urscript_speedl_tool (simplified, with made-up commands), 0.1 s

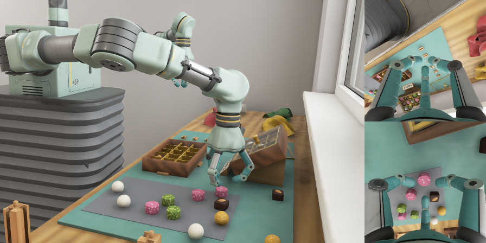R 116 336 793, -1 100 0, 47 0 -88, 44, tips 0 -30 132, 26 15 132, -26 15 133. L 4 154 1382, 0 100 0, 31 0 95, 15, tips 0 15 147, 14 -8 147, -13 -8 147. Base. Camera 384, 1 22 97, 100 -4 0

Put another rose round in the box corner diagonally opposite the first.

right: speedl(in_tool([-0.006, -0.003, 0.025, 0.00, 0.00, 0.00]), a=5)
right: rq_move(175)
right: set_thumb([0.000, 0.000, 0.000])
right: set_index([0.000, 0.000, 0.000])
right: set_middle([0.000, 0.000, 0.000])
left: speedl(in_tool([0.000, 0.000, 0.000, 0.00, 0.00, 0.00]), a=5)
left: rq_move(228)
left: set_thumb([0.000, 0.000, 0.000])
left: set_index([0.000, 0.000, 0.000])
left: set_middle([0.000, 0.000, 0.000])
set_base([0.000, 0.000, 0.00])
